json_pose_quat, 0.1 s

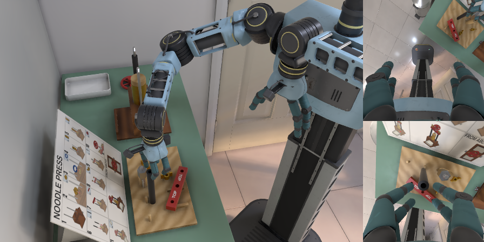R 478 -276 191, 0 0 -100, -27 -96 0, 35, tips 18 -26 131, 19 26 131, -19 26 131, -19 -25 131. L 285 -14 472, 0 0 -100, 0 -100 0, 112, tips 19 66 131, 19 -66 131, -19 -66 131, -19 66 131. Base. Camera 906 263 1083, -50 -50 -71, -71 70 1
{"right": {"position": [0.478, -0.276, 0.191], "rotation": [0.001, 0.990, -0.138, 0.000], "gripper": 0.035, "thumb": [0.018, -0.026, 0.131], "index": [0.019, 0.026, 0.131], "middle": [-0.019, 0.026, 0.131], "ring": [-0.019, -0.025, 0.131]}, "left": {"position": [0.285, -0.014, 0.472], "rotation": [0.001, -1.000, 0.000, 0.001], "gripper": 0.112, "thumb": [0.019, 0.066, 0.131], "index": [0.019, -0.066, 0.131], "middle": [-0.019, -0.066, 0.131], "ring": [-0.019, 0.066, 0.131]}, "base": [0.000, 0.000, 0.000]}

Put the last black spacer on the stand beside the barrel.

{"right": {"position": [0.479, -0.276, 0.171], "rotation": [0.001, 0.990, -0.138, 0.001], "gripper": 0.025, "thumb": [0.018, -0.020, 0.131], "index": [0.019, 0.021, 0.131], "middle": [-0.019, 0.021, 0.131], "ring": [-0.019, -0.019, 0.131]}, "left": {"position": [0.285, -0.013, 0.472]}}
